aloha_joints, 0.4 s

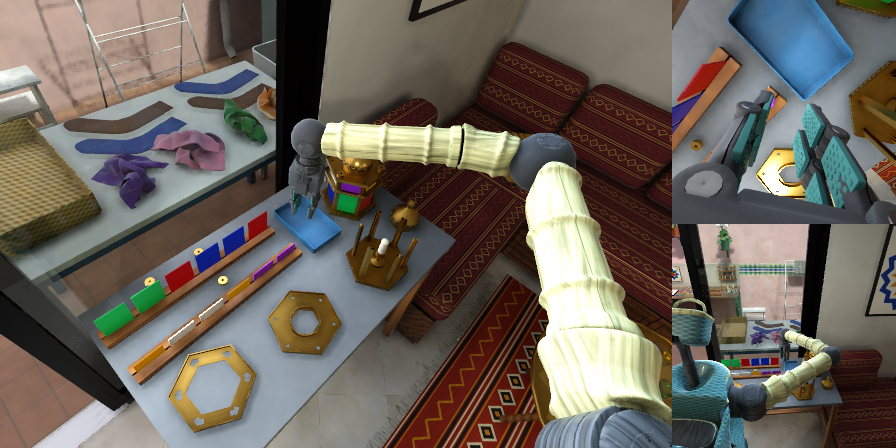R joints 94 54 75 94 -88 -79 95, 786 -357 192, -1 0 -100, -83 -56 1, 33. Torso joints 761. Base. Camera 278 83 948, 42 -48 -77, -63 -76 13
[1.638, 0.951, 1.310, 1.643, -1.542, -1.370, 1.656, 0.29, 0.761, 0.000, 0.000, 0.000]

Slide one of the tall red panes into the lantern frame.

[1.593, 0.784, 1.314, 1.462, -1.526, -1.338, 1.941, 0.27, 0.761, 0.000, 0.000, 0.000]
